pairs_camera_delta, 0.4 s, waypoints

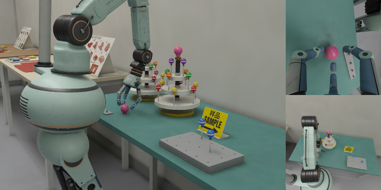R -86 45 1666, -33 94 4, -92 -33 22, 58, tips 0 -36 147, 32 19 146, -32 19 147. Base. Camera 499, 0 -97 -24

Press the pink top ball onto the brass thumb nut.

position x=+0 y=+15 z=+4 rotation rx=+0.1 ry=+0.4 rz=-0.7 grip=-29 thumb thumb_x=+0 thumb_y=+14 thumb_z=-4 index index_x=-17 index_y=-10 index_z=-5 middle middle_x=+17 middle_y=-10 middle_z=-5 | base forward=-1 left=+0 turn_left=+0.0
